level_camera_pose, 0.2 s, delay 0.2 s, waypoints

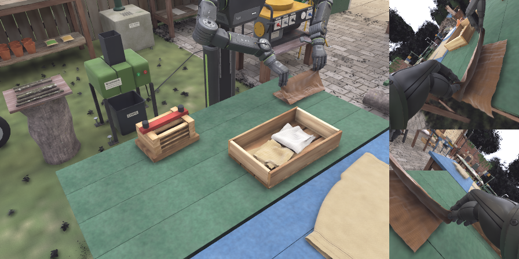R 380 765 1346, 15 98 -14, 71 -20 -67, 0, tips 14 39 105, 18 46 107, 3 37 104, -11 38 103, -24 39 92. L 569 764 1481, -3 98 -21, 12 21 97, 0, tips 14 -37 102, 19 -47 106, 3 -45 105, -11 -40 102, -23 -42 92. Base. Camera 858, -4 60 80, 100 6 0
R595691586515598486571480433000t500500500i500500500m500500500r500500500l500500500 L642691620497598479512521597000t500500500i500500500m500500500r500500500l500500500 B500500500

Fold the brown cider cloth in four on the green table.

R594694589515598486571479433001t503529485i497479491m502495496 L641695621496597474514526595001t502482490i498515494m501506496r500499500 B500499500
